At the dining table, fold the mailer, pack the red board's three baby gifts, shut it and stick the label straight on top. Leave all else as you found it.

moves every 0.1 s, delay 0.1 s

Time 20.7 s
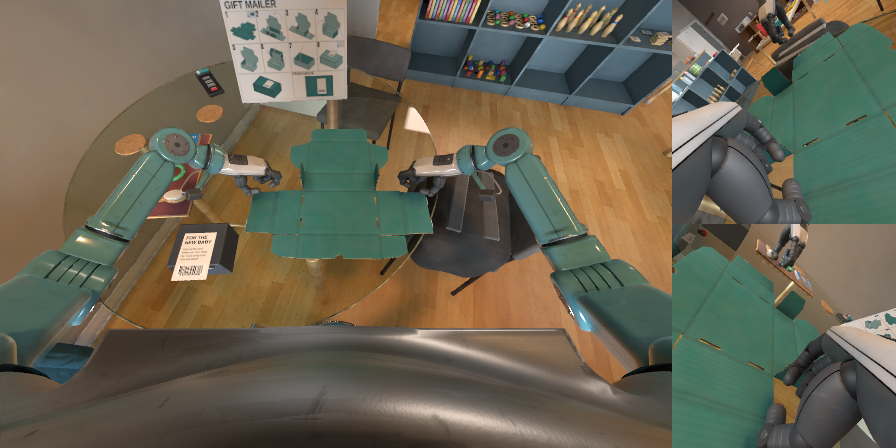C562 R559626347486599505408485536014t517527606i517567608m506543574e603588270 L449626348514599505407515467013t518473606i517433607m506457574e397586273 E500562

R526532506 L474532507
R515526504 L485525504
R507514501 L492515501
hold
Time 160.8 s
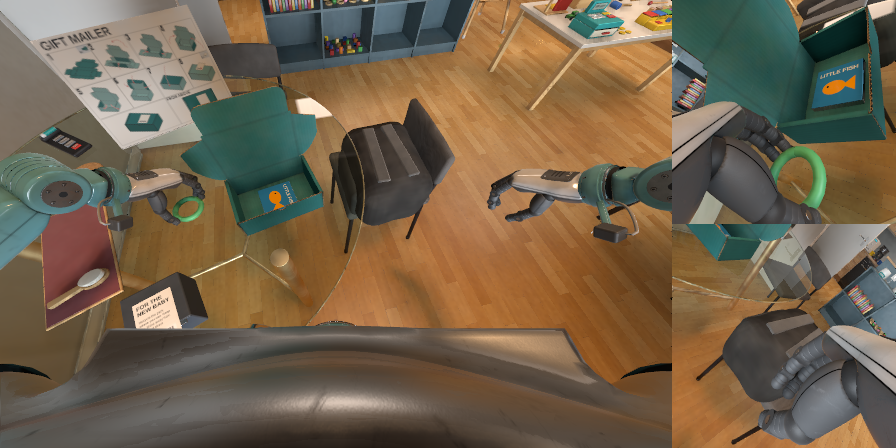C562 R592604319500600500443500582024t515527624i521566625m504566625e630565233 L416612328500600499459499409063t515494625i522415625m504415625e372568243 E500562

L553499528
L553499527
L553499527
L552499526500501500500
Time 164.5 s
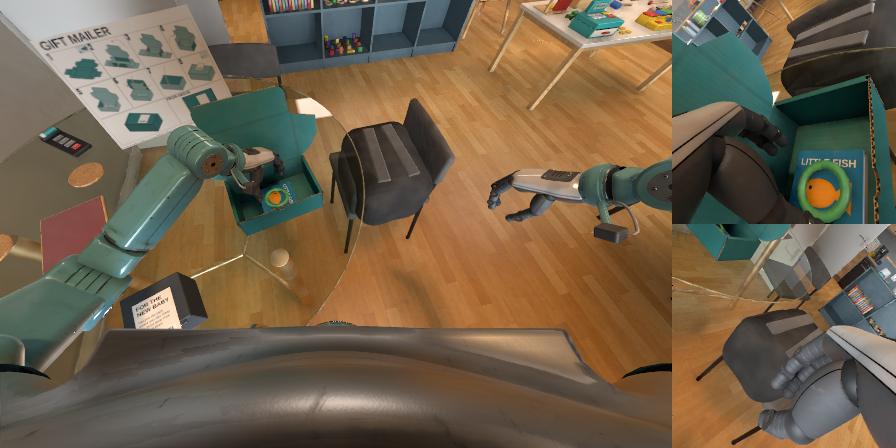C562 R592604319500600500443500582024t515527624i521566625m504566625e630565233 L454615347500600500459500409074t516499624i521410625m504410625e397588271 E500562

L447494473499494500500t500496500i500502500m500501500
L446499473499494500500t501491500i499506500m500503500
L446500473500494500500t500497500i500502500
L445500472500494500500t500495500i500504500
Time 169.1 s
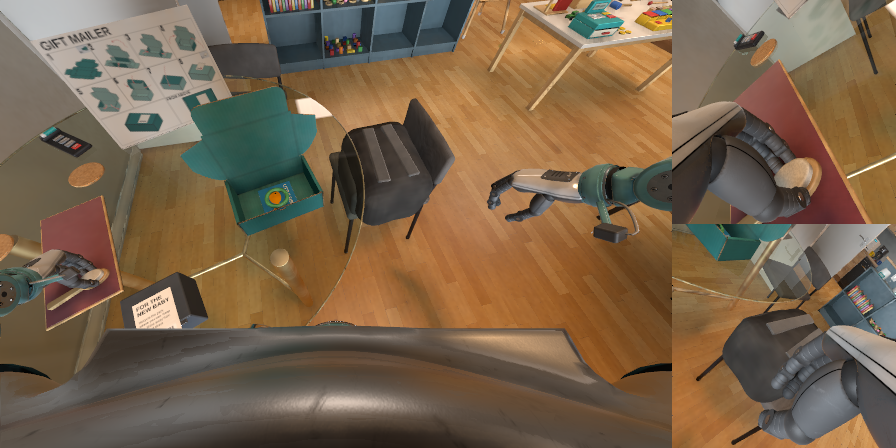C562 R592604319500600500443500582024t515527624i521566625m504566625e630565233 L353634292500600500565500424026t515475624i521434625m503432625e393584205 E500562

L501478501
L507463505500502500500
L516456510500505500500
L531465519500512499500
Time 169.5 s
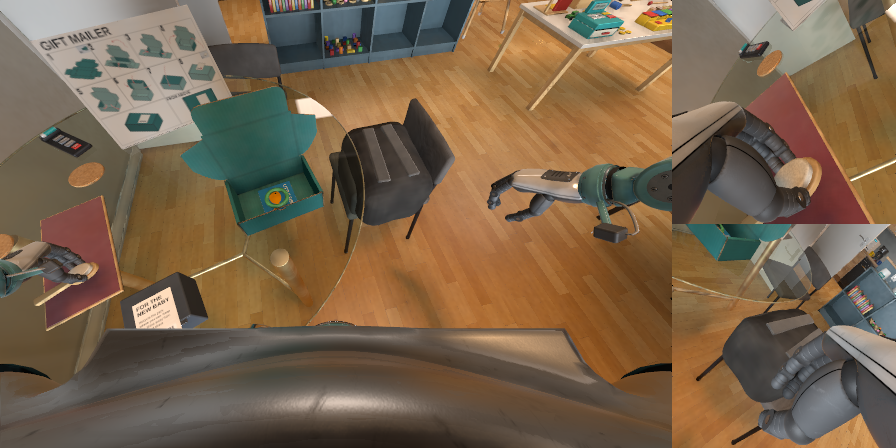C562 R592604319500600500443500582024t515527624i521566625m504566625e630565233 L357620294499600500563501422026t515475624i521434625m504432625e390580205 E500562

L544480527500518499500
L551491532499520500500
L553494533500520500500
L552495532500521500500e482493527
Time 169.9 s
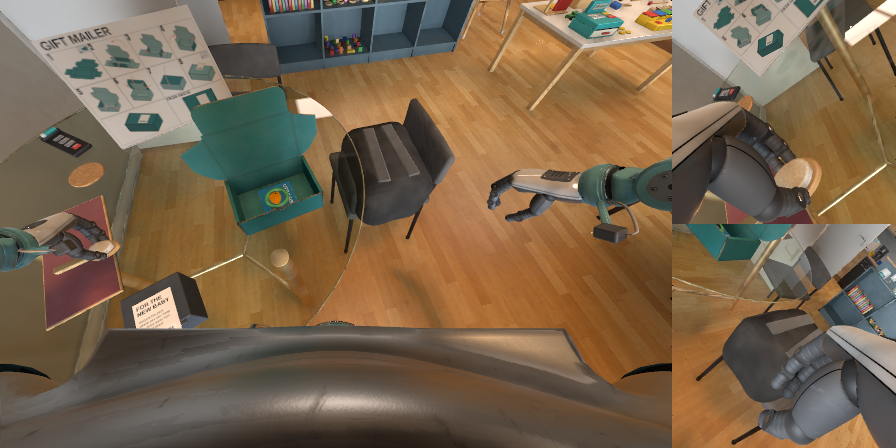C562 R592604319500600500443500582024t515527624i521566625m504566625e630565233 L377614307499600500540500408026t515475624i521434625m504432625e384578212 E500562

L552495532500521499500e481491532
L553496532500519499500
L554496531501517499500
L554497529501512499500
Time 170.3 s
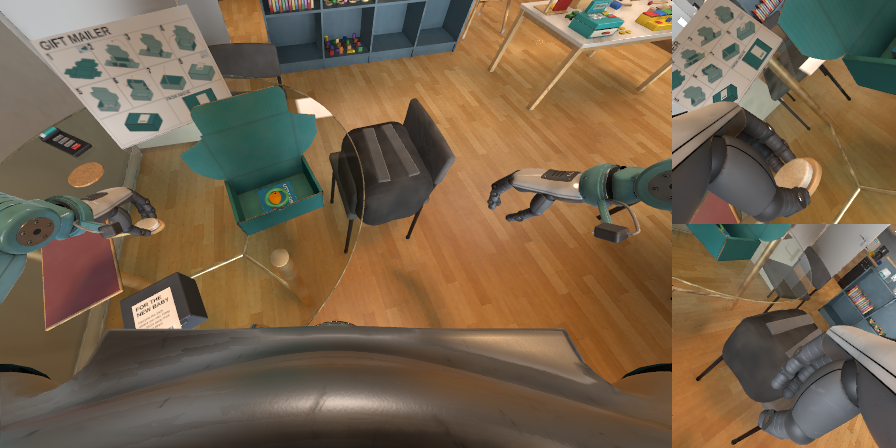C562 R592604319500600500443500582024t515527624i521566625m504566625e630565233 L399612319499600500513500401026t515475624i521434625m504432625e377575228 E500562

L555498527500507499500
L556499527500504499500e518524550
L557499527501503499500
L557499526501504499500
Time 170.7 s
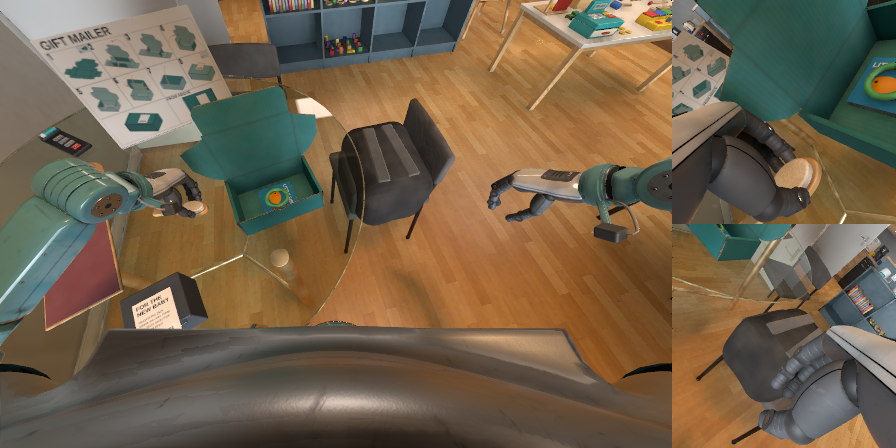C562 R592604319500600500443500582024t515527624i521566625m504566625e630565233 L423612331500600500505500400026t515475624i521434625m504432625e384584249 E500562

L556499525500504500500
L556499526500504500500
L557499526501504500500
L557499525501504499500
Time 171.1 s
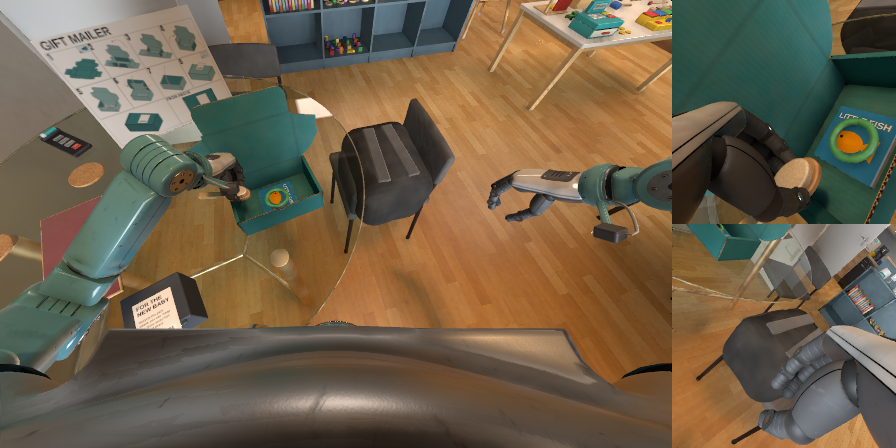C562 R592604319500600500443500582024t515527624i521566625m504566625e630565233 L447612341499600500499500400026t515475624i521434625m504432625e401592268 E500562

L554499524500504499500
L544499520500503500500
L532499514501502500500
L517500507
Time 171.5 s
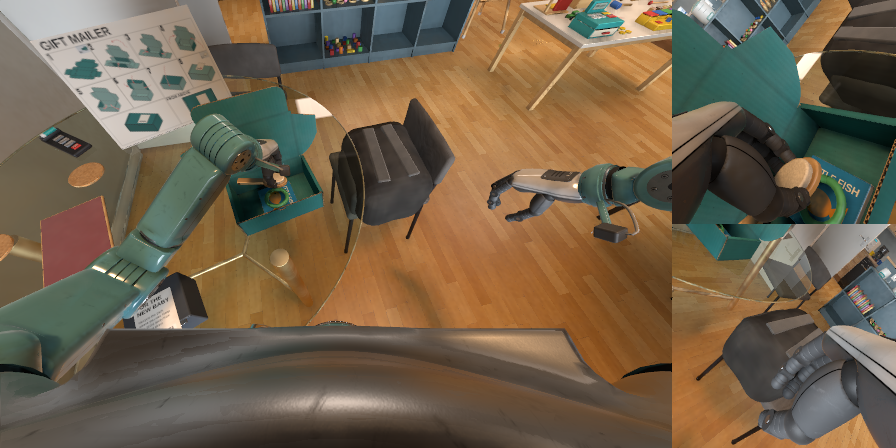C562 R592604319500600500443500582024t515527624i521566625m504566625e630565233 L466611350500600500495500400026t515475624i521434625m504432625e416593280 E500562

L505500503
hold
hold
L500517499
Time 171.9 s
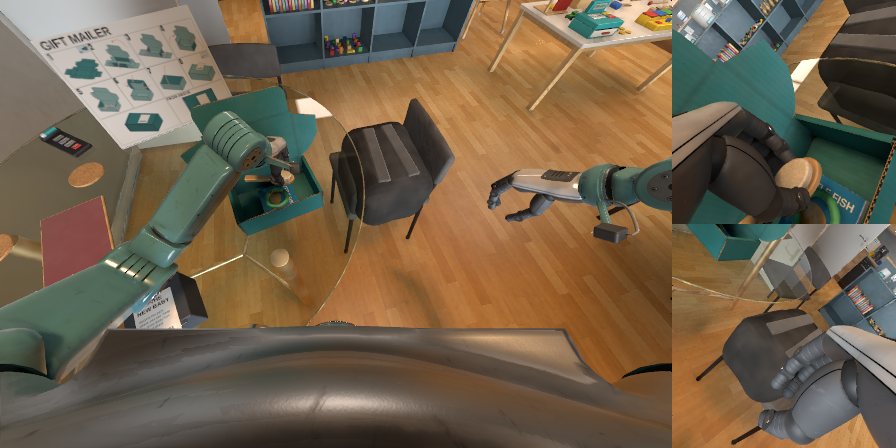C562 R592604319500600500443500582024t515527624i521566625m504566625e630565233 L467611351500600500495500400026t515475624i521434625m504432625e417593280 E500562

L500533499
L499537500
L500531500
L500521500
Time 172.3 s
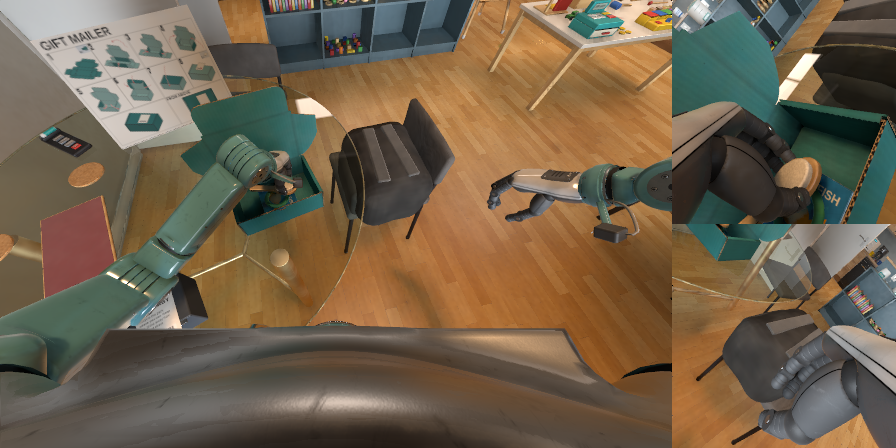C562 R592604319500600500443500582024t515527624i521566625m504566625e630565233 L467625350500600500495500400026t515475624i521434625m504432626e417597275 E500562

L500513500
L500507500
L500503500t501484496i500511498m501507498
Lt500495499i500504499m500503499
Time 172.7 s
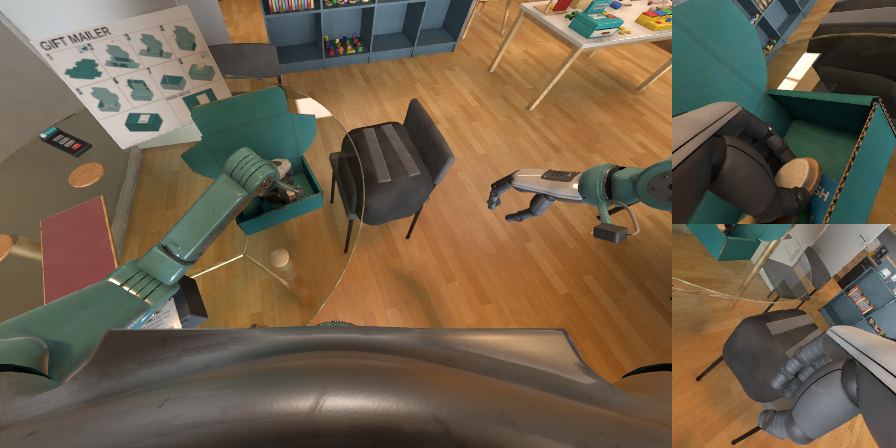C562 R592604319500600500443500582024t515527624i521566625m504566625e630565233 L467629350500600500495500400026t515475624i521434625m504432625e417597274 E500562

Lt500501500i500499500m500499500
Lt500501500
Lt500501500i500498500m500498500
Lt500502500i500498500m500497500
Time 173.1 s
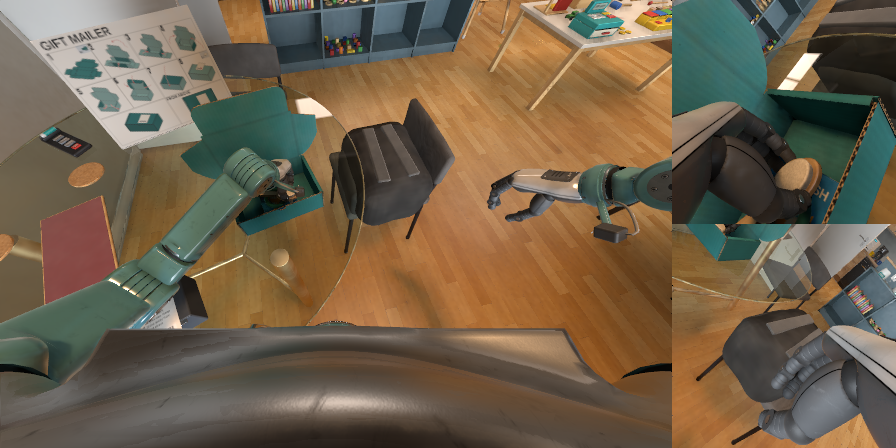C562 R592604319500600500443500582024t515527624i521566625m504566625e630565233 L467629350500600500495500400031t515477625i521432626m504431626e417597274 E500562

Lt500505500i500494500m500494500
Lt500506500i500493500m500494500
Lt500504500
hold
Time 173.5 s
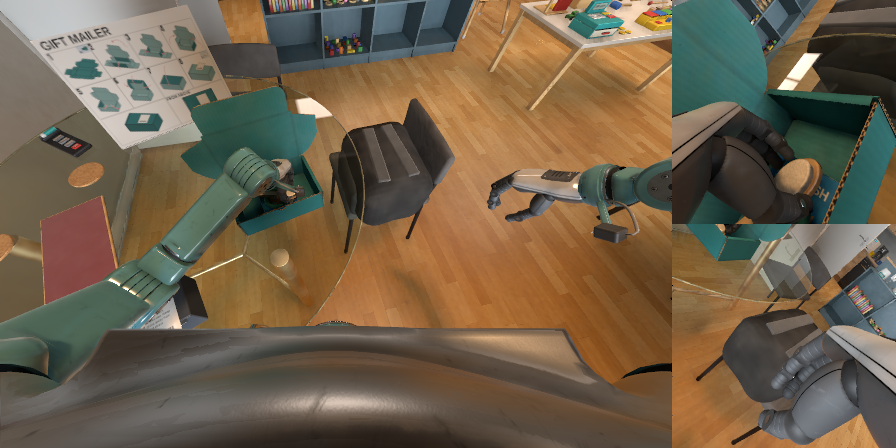C562 R592604319500600500443500582024t515527624i521566625m504566625e630565233 L467629350500600500495500400043t515482625i521425626m504424626e417597274 E500562

hold
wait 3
L500486500
L500473500
L500474500
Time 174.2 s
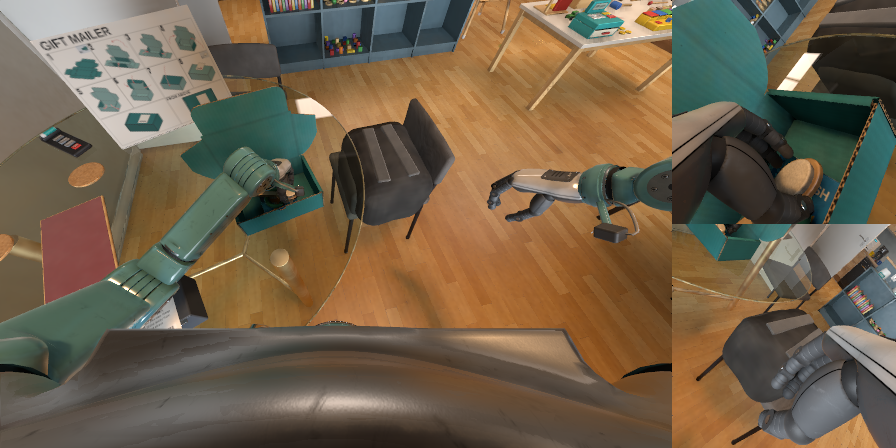C562 R592604319500600500443500582024t515527624i521566625m504566625e630565233 L467625351500600501495501400044t515483624i521424626m504424626e417596275 E500562

L501482500t500496500i500504500m500504500
L500475500t500490500i500509500m500509500e499492512
L500467500t500497500i500502500m500501500e499489516
L500475500t501490499i500506499m500503499
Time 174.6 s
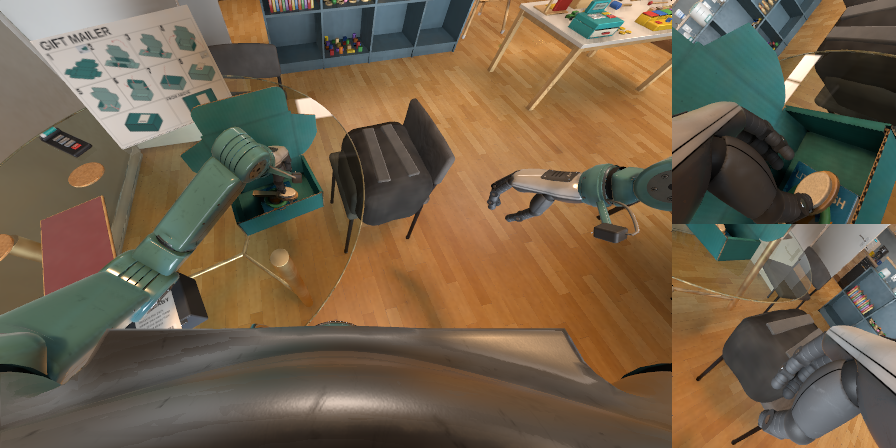C562 R592604319500600500443500582024t515527624i521566625m504566625e630565233 L467614350500600501495501400032t515477625i521430626m504430626e417593280 E500562

Lt500497500i500505500m500505500
L500499500t500496500
Lt500498500i500503500m500505500
Lt500493499i500505499m500502499 B500500501
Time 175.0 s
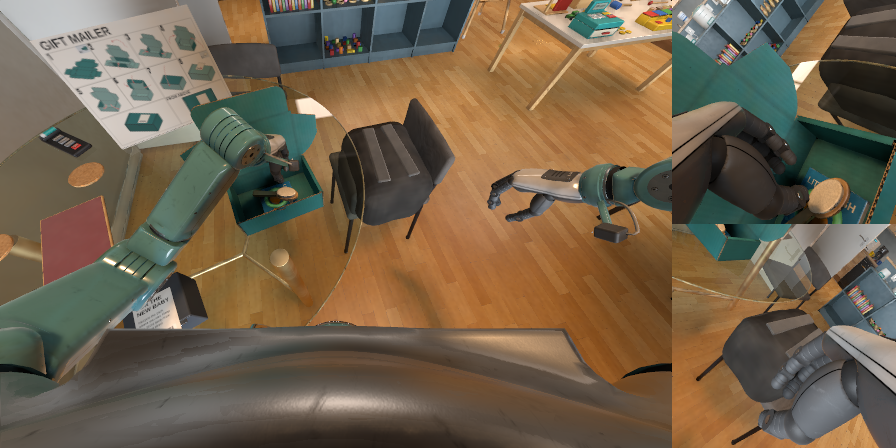C562 R592604319500600500443500582024t515527624i521566625m504566625e630565233 L467609350500600500495500400023t515472624i521434626m504434626e417592281 E500562

Lt500499500i500502500 B502497509
Li500499500 B505493522
Li500498500 B508489538
B511486551
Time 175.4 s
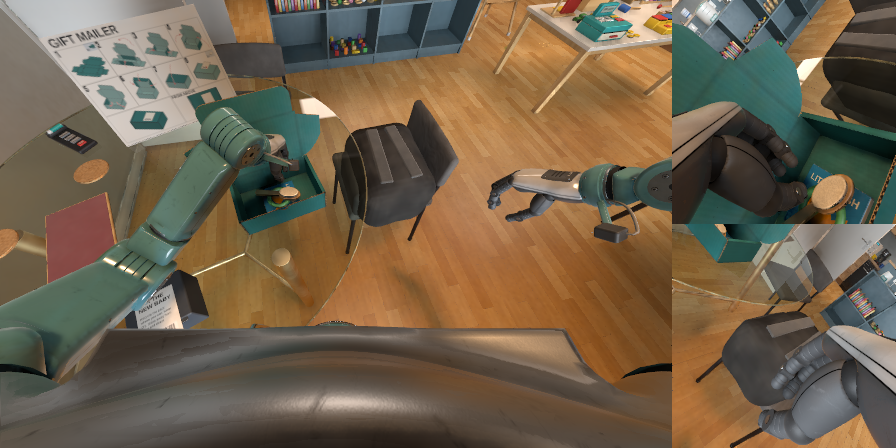C562 R592604319500600500443500582024t515527624i521566625m504566625e631565236 L467609350500600500495500400019t515470624i521436625m504435625e417592280 E500562

B514483561
L500500500 B515481567
B515480569
B515481566
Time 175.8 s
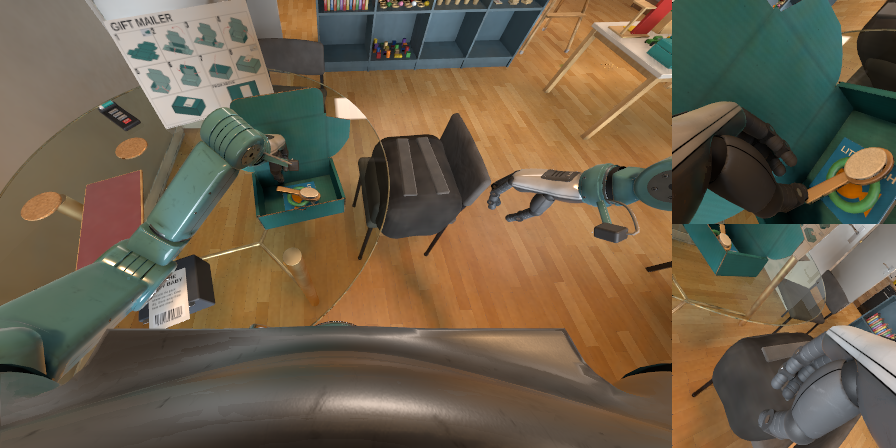C562 R592604319500600500443500582024t515527624i521566625m504566625e631565237 L467609350500600500495500400020t515471624i521436625m504435625e416592280 E500562

B514483561
B512486552
B508489539
B505493524
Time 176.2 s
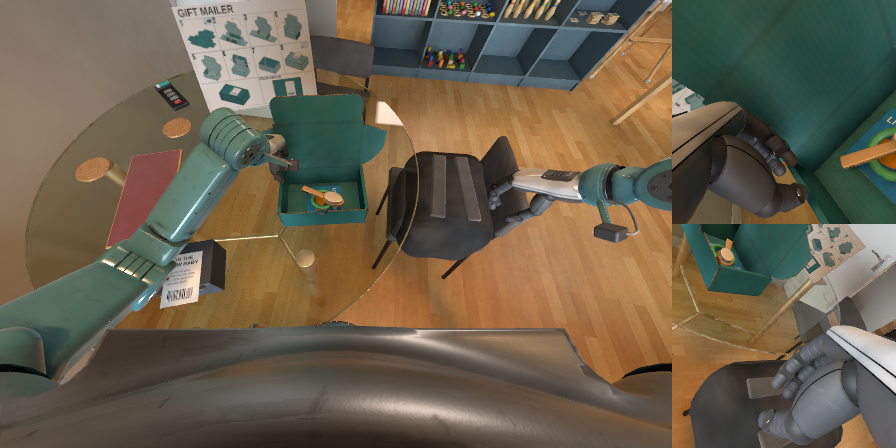C562 R592604319500600500443500582024t515527624i521566625m504566625e631565235 L467609350500600500495500400020t515471624i521436625m504435625e417592280 E500562

hold
hold
hold
hold
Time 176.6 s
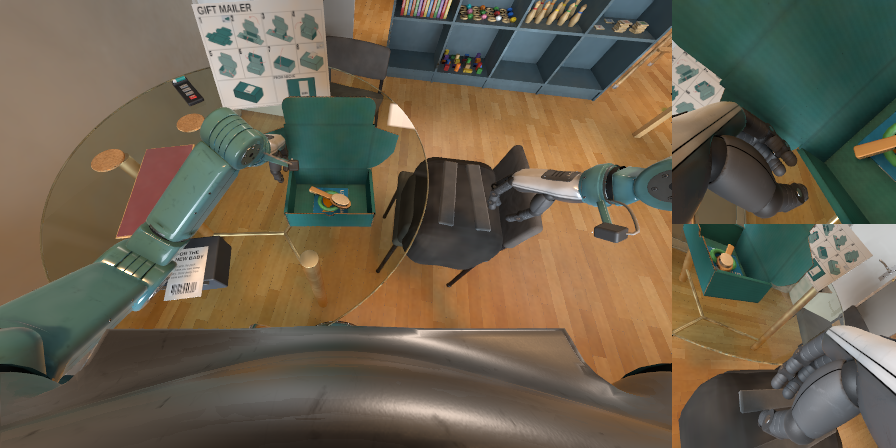C562 R592604319500600500443500582024t515527624i521566625m504566625e630565233 L467609350500600500495500400020t515471624i521436625m504435625e417592281 E500562

hold
R496500501500501500500 L498498500500500498500t500501500i500499500m500499500
R476502502501505501500 L490487501500499489500t500502500i500498500m500498500
R455504505503508501500e496510515 L480475502500498479500
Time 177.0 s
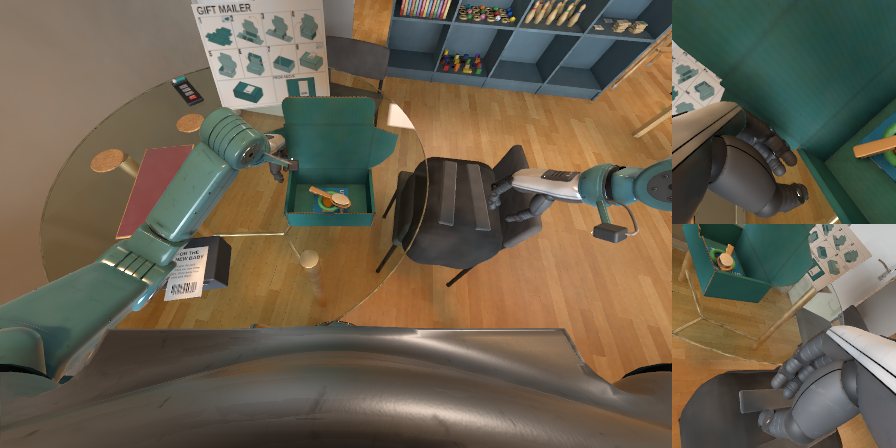C562 R590604319500600500444500583024t515527624i521566625m504566625e630565234 L467608350503600500495501400021t515471624i521435625m504435625e415592280 E500562

R443505506504510501500e488524523 L474469502500497473500
R441504506504511501500e478538527 L474468502501497472500
R441504506504511502500e467547530 L475468502501497472500
R441504506504511502500e457550531 L476469502501497473500
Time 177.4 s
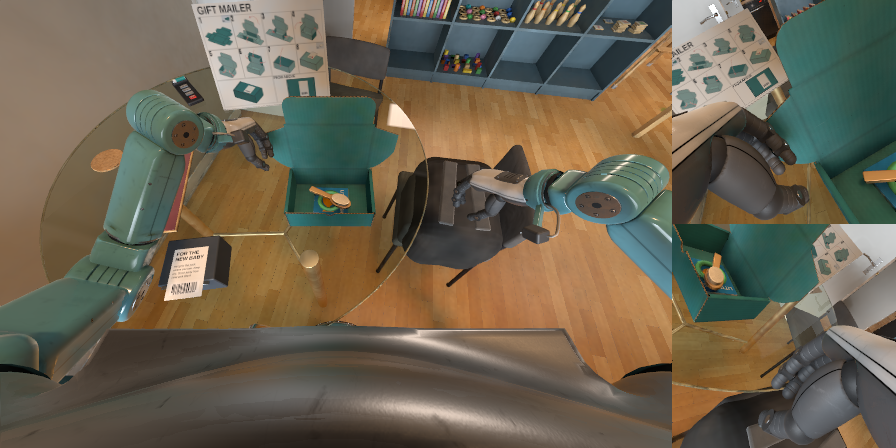C562 R567606322499600505457495590024t515527624i521566625m504566625e622579245 L458595351540592502499502400024t515472624i521434625m504433625e407593273 E500562

R441505507504511502500 L477470504500497473500
R441504507504511501500 L480472506500497472500
R442504506504511501500 L490476513501497472500
R442505506504511501500 L502482521501497473500
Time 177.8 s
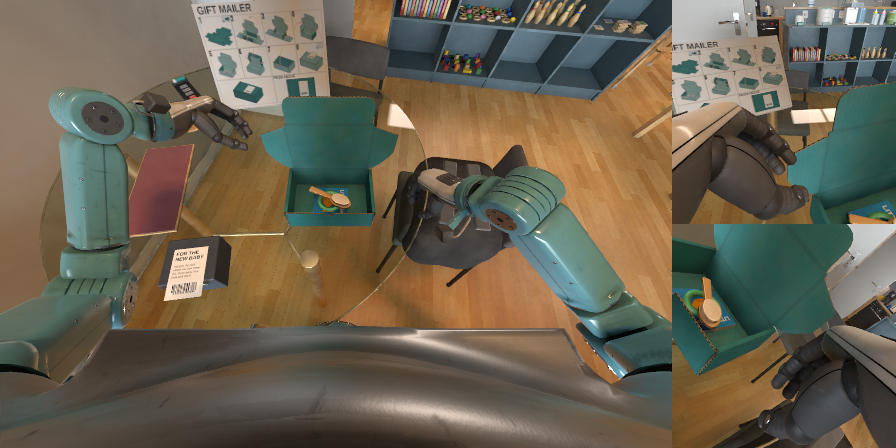C562 R542608325498599511473489596024t515527624i521566625m504566625e598597258 L450582354573568505505502400024t515473624i521434625m504433625e406594270 E500562

R443508506504511502500 L518488526501497474500
R446511506504511502500 L529493527500497477500
R460515504503508501500 L531496520500498486500
R475518502502504500500 L527498511
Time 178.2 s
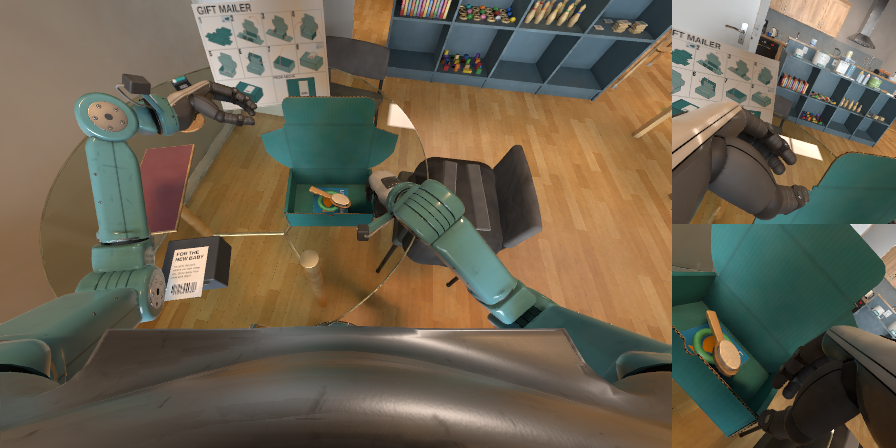C562 R519612327498599516489484598024t515527624i521566625m504566625e576605263 L459576364592539508509500400024t515473624i521434625m504433625e418597275 E500562

R489513501 L516499504
R497505500
R500501500
hold
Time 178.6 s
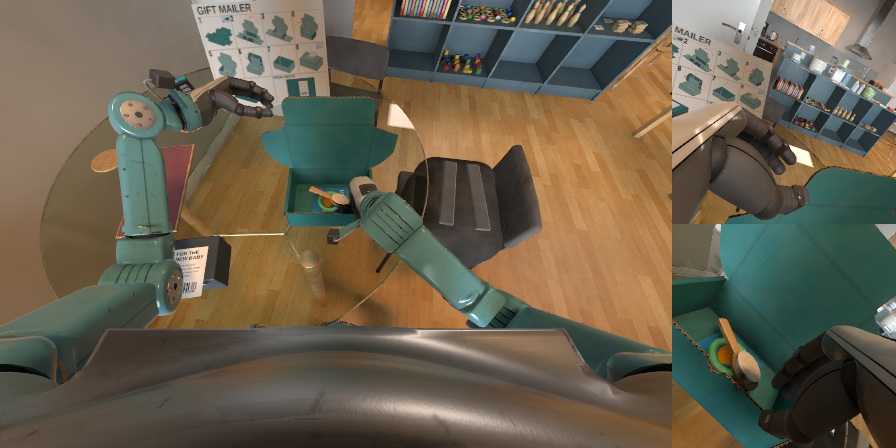C562 R514616328499599517491483598024t515527624i521566625m504566625e574605262 L465575366592537508509500400024t515473624i521434625m504433625e420597276 E500562

hold
L500500500
R500506500 L507500501
R500517500 L518500502
R500523500 L525500502
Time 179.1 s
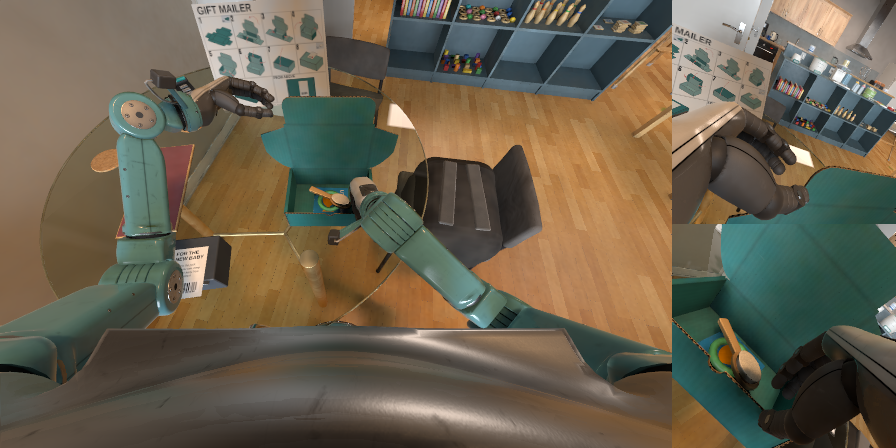C562 R514618328499599517491483598024t515527624i521566625m504566625e574606260 L467575366592538508509500400024t515473624i521434625m504433625e422597277 E500562

R500520500e506501494 L524500501
R500512500t500505500i500496500m500495500 L517500500t500494500i500504500m500504500e506501501
R500505500 L508500500e501500500
Ri500496500m500495500 Lt500495500i500504500m500504500e499500499
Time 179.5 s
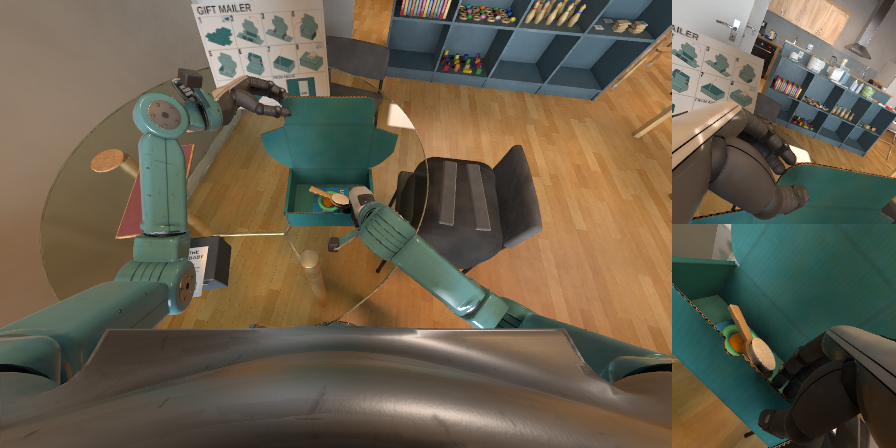C562 R514625328499599517491483598020t515529624i521564625m504564625e576606258 L475575367592538508509500400019t515470624i521436625m504435625e425598277 E500562

Rt500504500i500496500m500495500 Lt500495500i500504500m500504500
Rt500504500i500496500m500495500 Lt500496500i500504500m500504500
Rt500504500i500496500m500495500 Lt500496500i500505500m500504500
R500500500t499504500i500496500m500495500 Lt500496500i500505500m500504500
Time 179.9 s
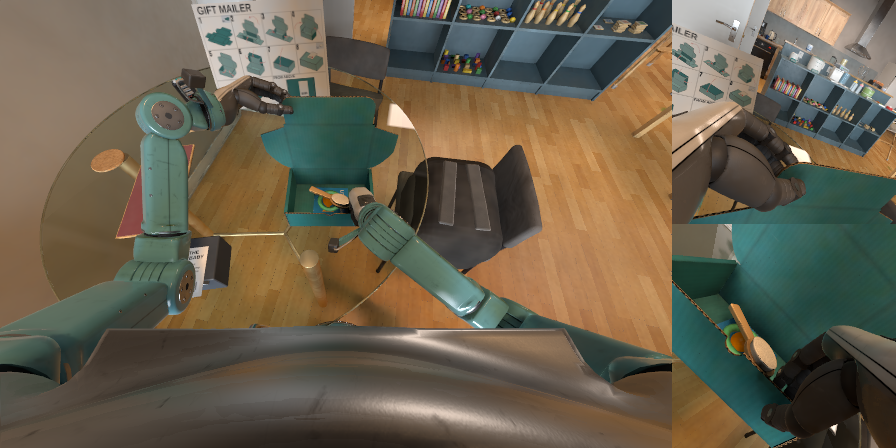C562 R514625328498599517491483598009t516534624i521559625m504557625e576606258 L475575367592538508509500400008t515464624i521441625m504440625e425598277 E500562

Rt499504500i500496500m500495500 Lt500496500i500505500m500504500
Rt500504500i500495500m500495500 Lt500495500i500505500m500504500
Rt500504500i500495500m500500499 Lt500497500i500505500m500504500
Rt500502500i500499500m500498499 Li500501499m501500500
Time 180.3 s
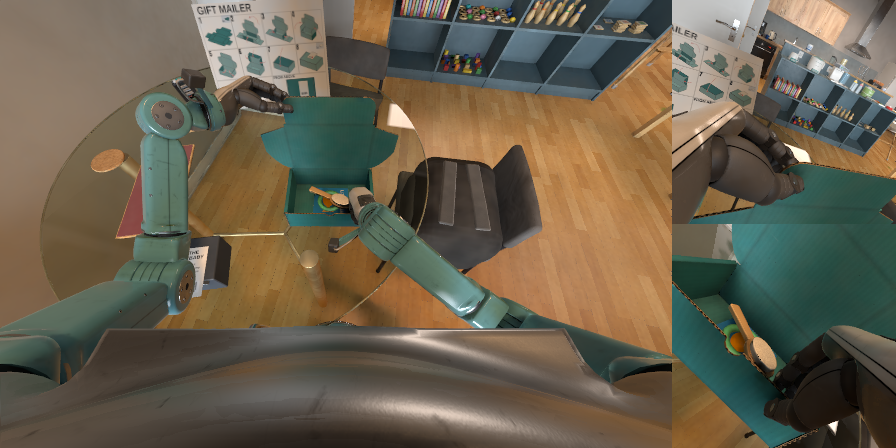C562 R514625328498598517490483598001t515538625i521555626m504553626e576606258 L475575367592538508509500400001t515461625i521445626m504445625e425598277 E500562

Rt501510496i499494497m501495497 Lt501487495i499507496m501503498
Rt502520491i498487494m501491496 Lt502477490i498513494m500506497
Rt503527487i498482492m501489495 Lt503471486i498518492m500509496
R500500500i499483492 L500500499505501500500i499519491m500509495
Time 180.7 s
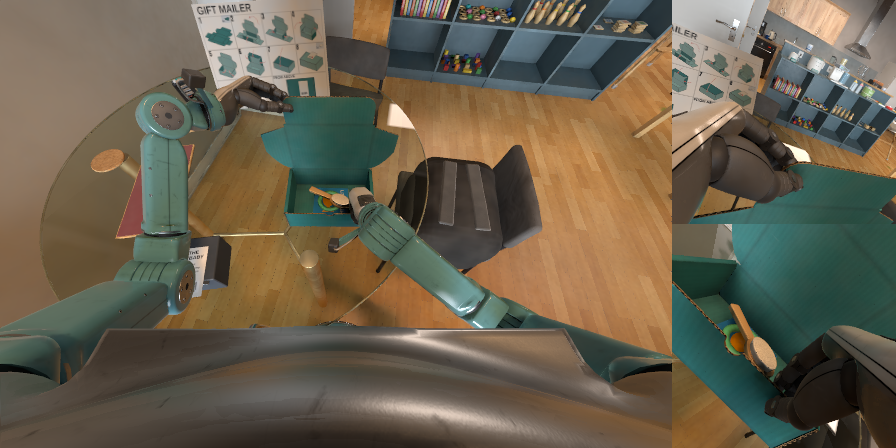C562 R514625328498599517490483598000t515541624i520554625m504552625e576606258 L475575367592538508509500400000t515458624i521446625m504445625e425598277 E500562

R500501500t503525488 L500500497512504501500
R500502500 L500499495518506502500
R500503500 L499500494520507502500m501508496
L499501493520508502500
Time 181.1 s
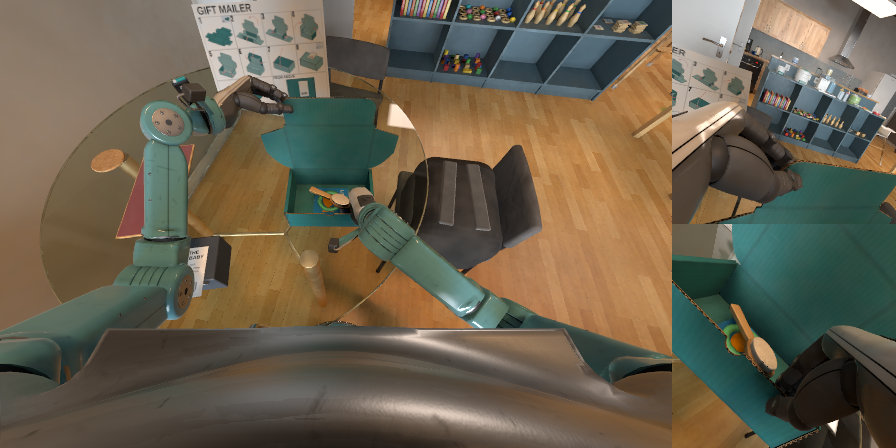C562 R514625328498598517490483598000t515541624i519553625m505552625e576606258 L476575365592538510503519402000t515458624i519446625m504447624e424599274 E500562

R500503500 L499501491520508502500
L499501490520507502500
L499501489519507502500i501521491m500505498
L500502488521508502500
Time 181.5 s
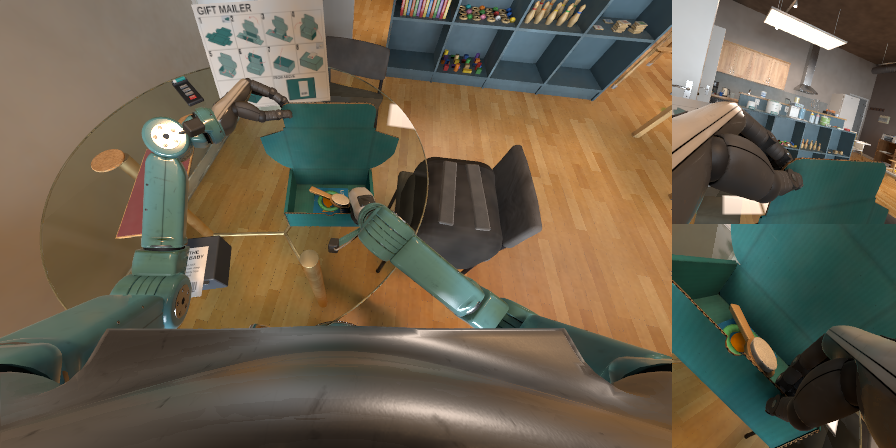C562 R514625328498598518490482598000t515541624i519553625m505552625e576606258 L475576361592537511492546412000t516458624i519445625m504448624e423601271 E500562

L500503486524509503500
L500504486525508503500t501473487i501523489m501503498e500502495
L500505488524507503500e499502496
L500508489522505503500e501502497
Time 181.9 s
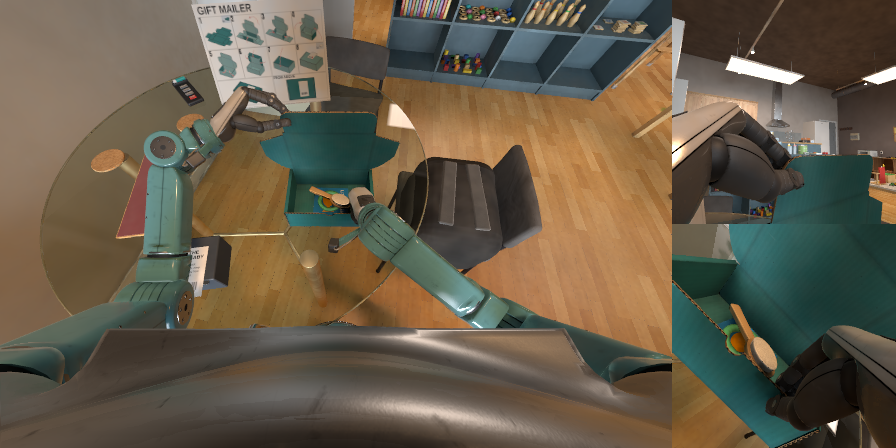C562 R514626328498598518490482598000t515541624i519553625m505552625e576606258 L475577356592536513481572433000t518458624i519444626m504450623e424602268 E500562

L501510490520503502500t498473487m500501500e500502495
L501513491518502502500e501502495
L501516492517502503500t495474487i499524489m500499500e502502496
L502519494517502504500t494477488e500501498
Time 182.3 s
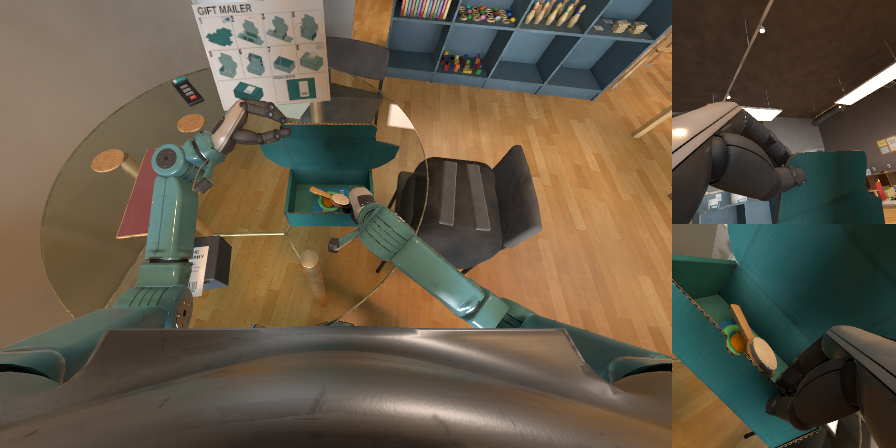C562 R514626329498598518491482598000t515541624i519553625m505552626e576606259 L475579352592533519478588457000t521455623i520441627m505450623e424603266 E500562

L502522497517501504500e499500500
L502524499517501504500t490482491i498526489m500502500
L502525501516501505500t496481490i498527489m500506498
L503525504515502506500e498497509
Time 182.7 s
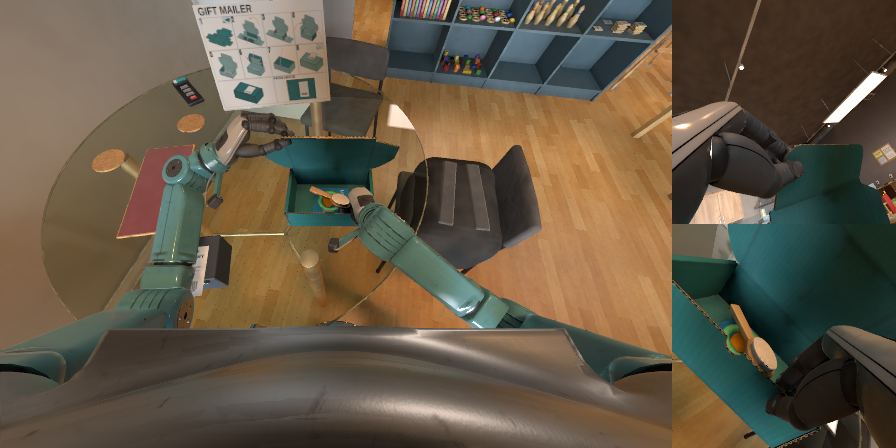C562 R514626329498598518491482598000t515541624i519553625m505552626e576606259 L475585350592529526475595482000t523453623i524440627m504445625e426604267 E500562

L503523505514503506500t496476487i495522490m500510495e494493513
L502522506511504506500
L502522507509504506500t498474486i494519492m501514493
L502521509508504507500
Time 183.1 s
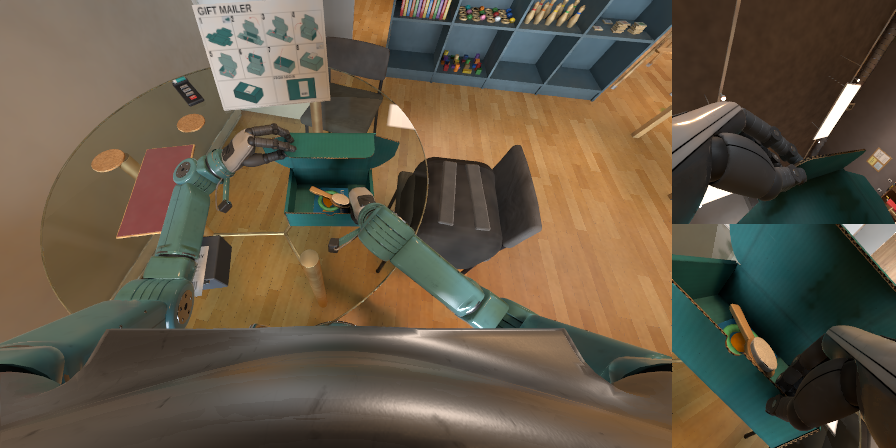C562 R514626329498598518490482598000t515541624i519553625m505552626e576606259 L475591352591527530470595503000t520457624i527445626m503439626e425601273 E500562

L502520509507504507500t502473486i495517493m502518493
Rt502524488 L501517508505503506500
Lt503475488i498522490m502520493
hold
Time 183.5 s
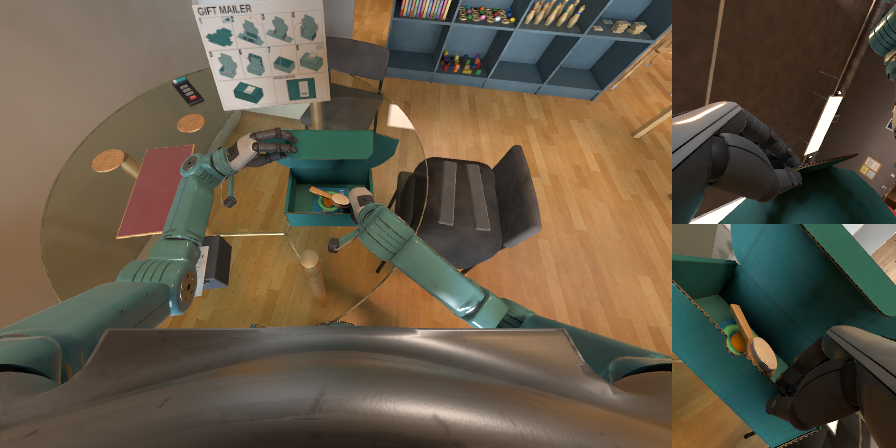C562 R514626329498598518490482598000t515541623i519553625m505552626e576606259 L475594354592526530468593518002t516456623i523443626m503434628e426597279 E500562

hold
hold
hold
L501512504499501505500
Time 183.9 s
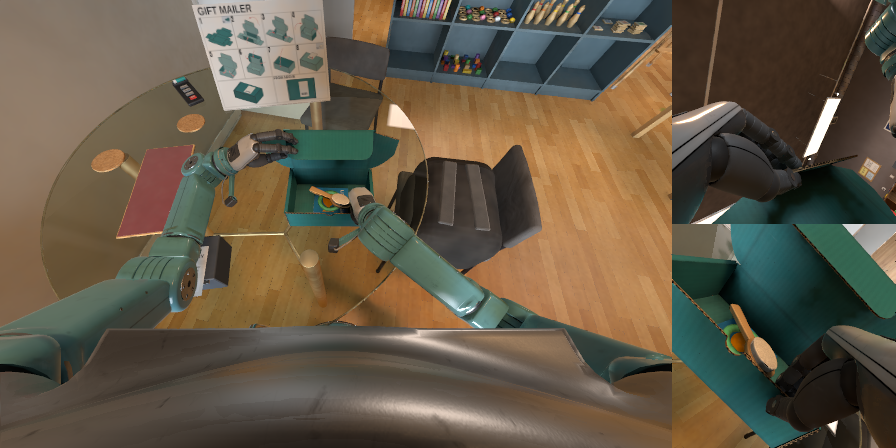C562 R514626328498598518491482598000t515541623i519553625m505552625e576606259 L475595354592526530468593518002t515456624i523444626m505433628e426597279 E500562

L501514506501502506500
L501514505500501506500
hold
hold
